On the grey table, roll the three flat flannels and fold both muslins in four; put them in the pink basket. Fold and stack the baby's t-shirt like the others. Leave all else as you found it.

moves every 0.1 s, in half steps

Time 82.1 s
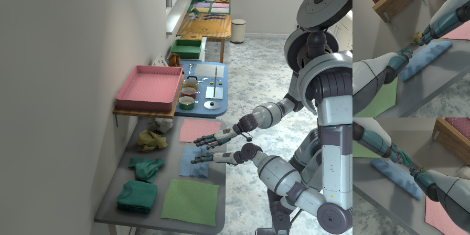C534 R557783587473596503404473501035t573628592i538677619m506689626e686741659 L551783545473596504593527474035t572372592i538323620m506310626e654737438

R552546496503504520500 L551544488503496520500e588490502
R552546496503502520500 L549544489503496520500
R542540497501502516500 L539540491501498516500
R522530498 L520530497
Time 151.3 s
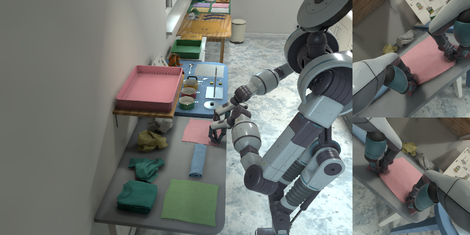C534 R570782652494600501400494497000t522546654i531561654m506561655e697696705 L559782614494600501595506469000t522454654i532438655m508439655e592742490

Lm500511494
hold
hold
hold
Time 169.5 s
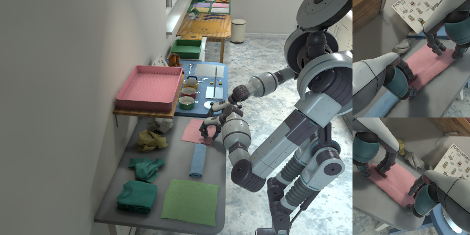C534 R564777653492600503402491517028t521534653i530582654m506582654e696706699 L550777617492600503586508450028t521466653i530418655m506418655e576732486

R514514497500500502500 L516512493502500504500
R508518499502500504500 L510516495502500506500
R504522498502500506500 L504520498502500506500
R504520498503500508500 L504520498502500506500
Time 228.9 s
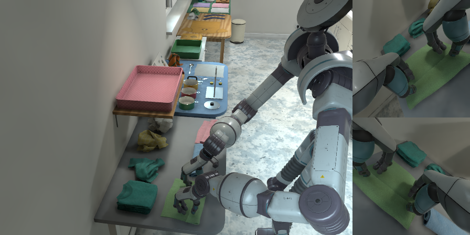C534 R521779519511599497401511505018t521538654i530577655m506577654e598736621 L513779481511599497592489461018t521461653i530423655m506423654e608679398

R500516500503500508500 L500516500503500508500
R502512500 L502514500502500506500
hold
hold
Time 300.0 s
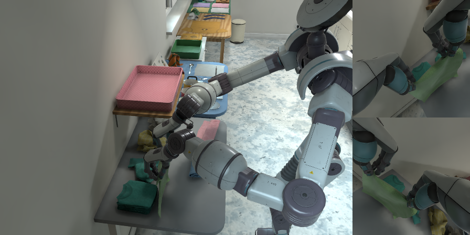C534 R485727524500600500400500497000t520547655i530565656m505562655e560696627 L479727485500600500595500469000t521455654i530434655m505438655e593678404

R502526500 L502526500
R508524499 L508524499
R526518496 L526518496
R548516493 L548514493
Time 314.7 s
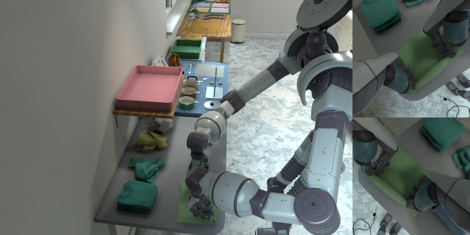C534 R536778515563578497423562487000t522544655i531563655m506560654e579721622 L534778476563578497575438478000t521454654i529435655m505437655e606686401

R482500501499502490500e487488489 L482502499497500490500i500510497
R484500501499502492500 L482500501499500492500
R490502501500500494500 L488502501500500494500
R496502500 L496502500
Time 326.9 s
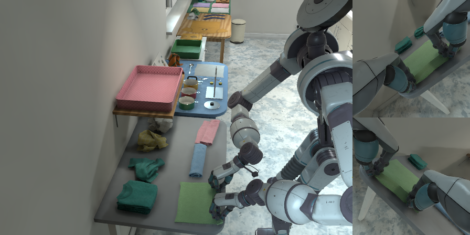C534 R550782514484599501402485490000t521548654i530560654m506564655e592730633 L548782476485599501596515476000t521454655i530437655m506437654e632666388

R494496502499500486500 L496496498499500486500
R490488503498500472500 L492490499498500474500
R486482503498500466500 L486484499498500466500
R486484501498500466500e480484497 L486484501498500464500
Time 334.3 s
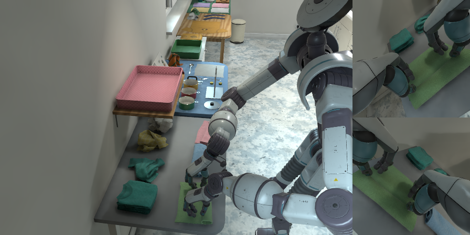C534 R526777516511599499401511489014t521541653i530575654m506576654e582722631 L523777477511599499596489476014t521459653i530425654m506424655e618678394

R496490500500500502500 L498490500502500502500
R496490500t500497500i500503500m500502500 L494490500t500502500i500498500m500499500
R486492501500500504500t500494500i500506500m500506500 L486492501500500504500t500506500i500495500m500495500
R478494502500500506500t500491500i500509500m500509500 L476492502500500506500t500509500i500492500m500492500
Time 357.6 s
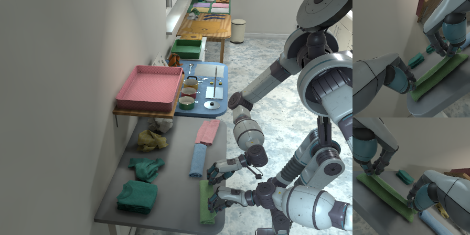C534 R544769515452587503413452488000t521547654i530568655m506562655e593731633 L541769476451587503584548477000t522455655i531435656m506437655e668688396

R520500499 L518500499
R520512499500500502500 L520512499e522504506
R520518499 L522518498500500502500e531514514
R518520499500500504500 L520520499e533516516
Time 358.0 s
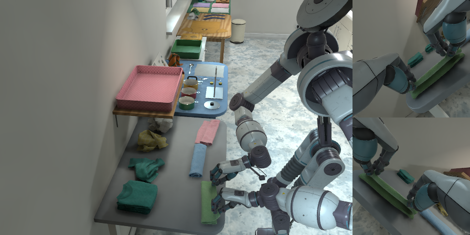C534 R548772514451587503413451488000t521547654i530568655m506562655e595732632 L545771476451587503584548476000t522455655i531435656m506437655e671688397

R514520499 L514520499e527518516
R510518499 L508520499e521518515
R508524499 L508524499e517518513
R506522500 L508520499e515514511
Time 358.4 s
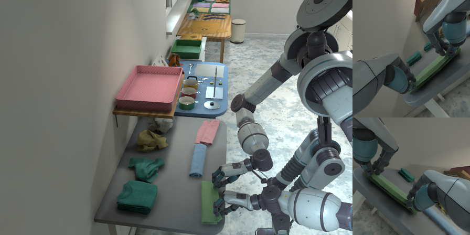C534 R550776514450587503414451488000t521547654i530568655m506562655e597734632 L547776475451587503584549476000t522455655i531435656m506437655e676692400

R504512500 L504510500e509508507
Le504504504
L500502500e500500500
Le498498498
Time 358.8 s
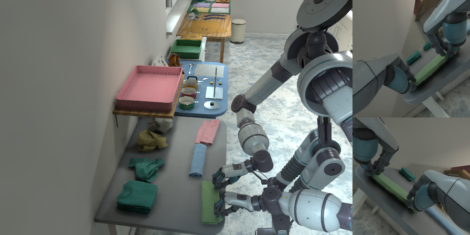C534 R550777514450586503414451488000t521547654i530568655m506562655e598734632 L548777475451587503584549477000t522455655i531435656m506437655e677693401

hold
hold
hold
hold
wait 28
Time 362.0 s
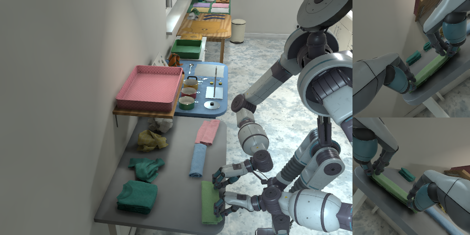C534 R550777514450586503414451488000t521547654i530568655m506562655e598734632 L548777475451587503584549477000t522455655i531435656m506436655e677693401

R492484501500500496500 L492482501500500498500
R484466501499500492500e482490501 L484464501500500494500e443452460
R478454502499500490500e474484502 L476454502499500490500
R478456502499500488500e478484502 L474458502499500488500
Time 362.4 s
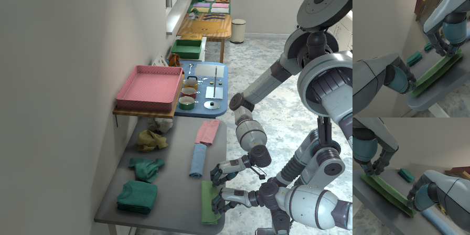C534 R548770514455589503411455489000t521547654i530567655m506562655e595732632 L545770476455589503586545477000t522455655i531435656m506437655e668685395

R474454502499502488500e480484499 L470454504499500488500
R472452504499502488500e478484498 L470452504499502488500
R470454504499502486500e478484498 L468454504499502486500
R468454504499502486500e476482496 L464452504499502486500
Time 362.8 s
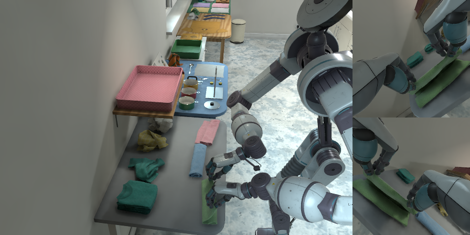C534 R542761515463593503407463490000t521547654i530567655m506562655e590729633 L539761476463593503590537476000t522455655i531435656m506437655e650671388

R466452502499502486500e476480494 L462450505499502486500
R466454502499504486500e478482494 L464454504497504486500
R466452504499504486500e475482492 L462454505497504486500
R464452504499502488500 L460454507499502486500
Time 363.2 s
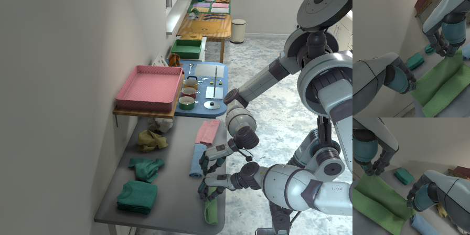C534 R536752516472596503404473492000t521547654i530567655m506562655e586725631 L532752477472596503592527473000t522455655i531435656m506437655e632654385

R462454507499502488500 L458454507499502486500
R460454507499502488500 L456452505499502488500
R460454507497504488500 L456454505497502488500
R458456507497502488500e474476494 L454456507499502488500
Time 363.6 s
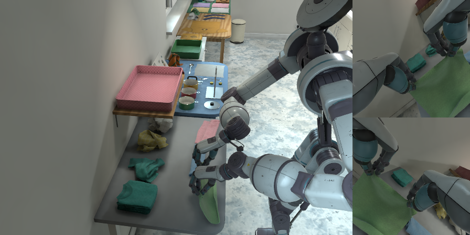C534 R528743517481598502402481494000t521547654i530567655m506562655e581721630 L524743478481598502594519471000t522455655i531435656m506437655e626650385

R458456507499502488500e472472494 L455458509499502488500
R456456507499502488500e471472492 L454458507499502488500
R456458507497504488500e475476490 L452460507499502488500
R453462509499502488500 L450460507499502488500
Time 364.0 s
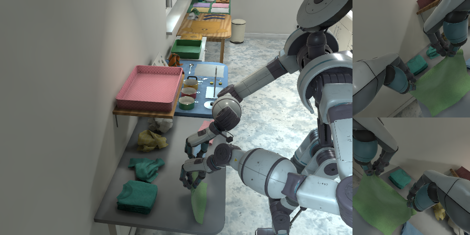C534 R519734519489599501401489496000t521547654i530567655m506562655e576716628 L514734480489599501595511470000t522455655i531435656m506437655e623659387

R448462508499502490500 L447462510499502490500
R444468508499500490500 L445468510499500490500
R440470508497500492500 L440472508499500492500
R439472510497500492500e476472496 L438472508497500492500
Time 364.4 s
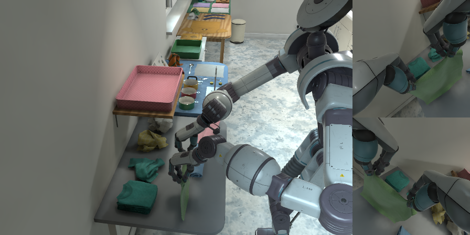C534 R508728520496600501400496496000t521547654i530567655m506562655e571711626 L503728482496600501595504469000t522455655i531435656m506437655e615672393

R439474510497500492500e474468496 L438474508497500492500
R441474510500500494500 L443476510497500492500
R462484507 L462484507
R486492501
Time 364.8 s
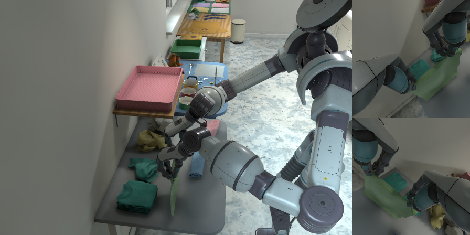C534 R498724522500600501400500496000t521546654i530567655m506562655e566705625 L493724483501600500595499469000t522455655i531435656m506437655e605681400

R502500498498500500500
L502498498
R502500500
hold
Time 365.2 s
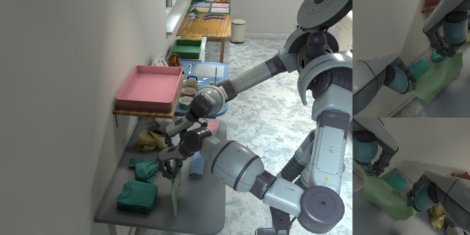C534 R499724522500600500400500496000t521546654i530567655m506562655e566706625 L494724483500600500595500469000t522455655i531435656m506437655e605681400

hold
hold
hold
hold
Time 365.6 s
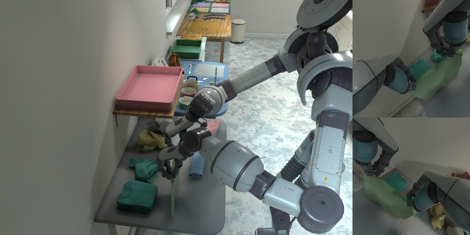C534 R499724522500600500400500496000t521546654i530567655m506562655e566706625 L494724483500600500595500469000t522455655i531435656m506437655e605681400

hold
hold
L500500500
hold
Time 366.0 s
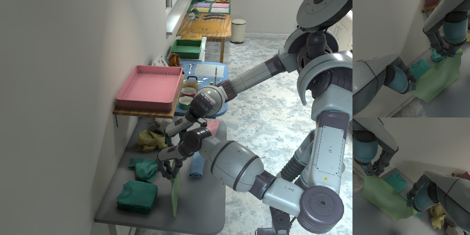C534 R499724522500600500400500496000t521546654i530567655m506562655e566706625 L493724483500600500595500469000t522455655i531435656m506437655e605681400

hold
hold
hold
hold
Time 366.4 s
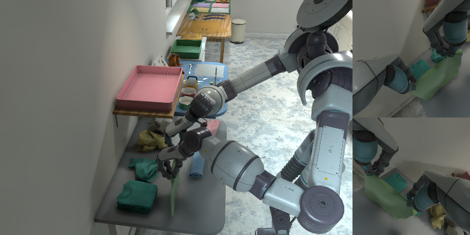C534 R499724522500600500400500496000t521546654i530567655m506562655e566706625 L494724483500600500595500469000t522455655i531435656m506437655e605681400

hold
R486506503 L488506501
R474510504 L474512504
R466514504 L466516504
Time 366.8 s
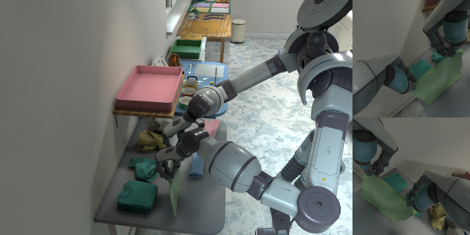C534 R496725522500600500400500497000t521546654i530567655m506562655e566706625 L490725484500600500595500469000t522455655i531435656m506437655e603683401

R468516504 L468516506
R480518503 L480518501
R496520500 L496520500
R504520500 L504522500
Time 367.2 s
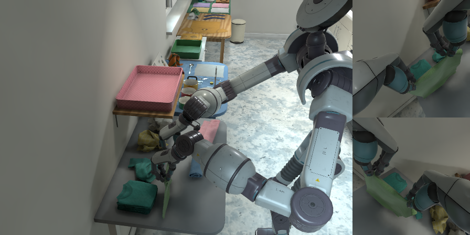C534 R492729522500600500400500496000t521546654i530567655m506562655e566706624 L487729484500600500595499469000t522455655i531435656m506437655e601687404

R508522499 L508520499
R524518498 L524518496
R544514495e513514507 L544512493
R558510492e515514509 L558510492
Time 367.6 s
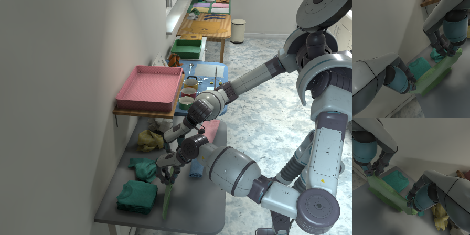C534 R498732522500600500400500497000t521546654i530567655m506562655e569709625 L493732483500600500595500469000t522455655i531435656m506437655e605685402

R560510492e514516505 L560508492
R554516492 L554516494
R544520493 L546522495
R540524493 L540522493
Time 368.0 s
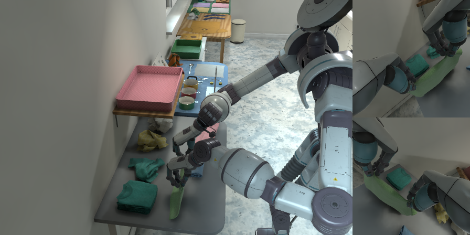C534 R509735520500600500400500497000t521546654i530567655m506562655e572713627 L504736482500600500595500469000t522455655i531435656m506437655e613679396

R540526493 L540524493
R544530493 L544530493
R548538493e520522505 L548538495
R548544493e522522506 L548544493
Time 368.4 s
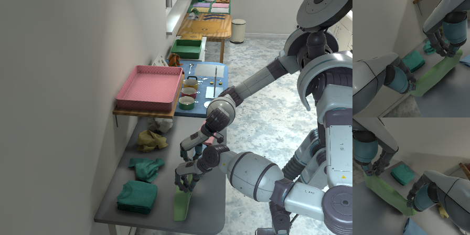C534 R518742519500600500400500496000t521546654i530567655m506562655e577718627 L513742481500600500595500469000t522455655i531435656m506437655e618674392

R546544495 L546544495
R546546495 L546544493
R548546495 L548546493
R548544493 L548544493
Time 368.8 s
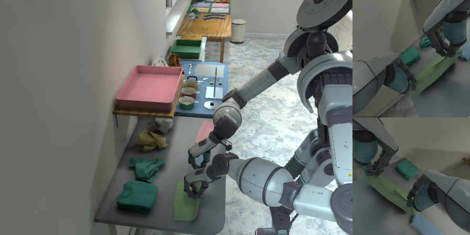C534 R527751518500600500400500496000t521546654i530567655m506562655e582723628 L522751479500600500595500469000t522455655i531435656m506437655e624669390

R548544493e524522502 L548544495
R548544493e524520502 L548544493
R546546493e526520502 L548544493
R546544493e528522500 L546544495
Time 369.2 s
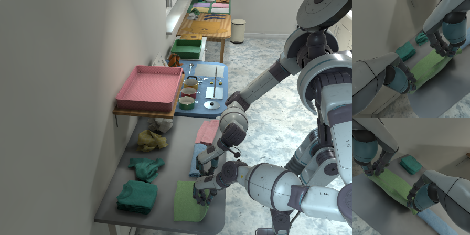C534 R537760516500600500400500497000t521546654i530567655m506562655e588727629 L532760478500600500595500469000t522455655i531435656m506437655e628666388

R548546493e528522500 L548546495
R548544493 L548544493
R548544493 L548542493
R548544495 L548544493
